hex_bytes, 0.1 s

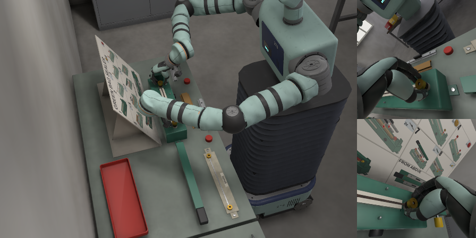R -106 1156 1176, 0 100 -1, -97 0 24, 26, tips 13 20 105, 18 59 106, 4 58 105. L -45 1157 960, 1 100 0, -69 1 -72, 26, tips 13 -20 104, 17 -59 105, 4 -58 105. Base. Camera 1245, -2 76 64, 100 3 0

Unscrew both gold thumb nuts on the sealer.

8008008007FF80280EACC8008008008008008008008008008047FC7FD8037FB819AEA800800800800800800800800800800800800
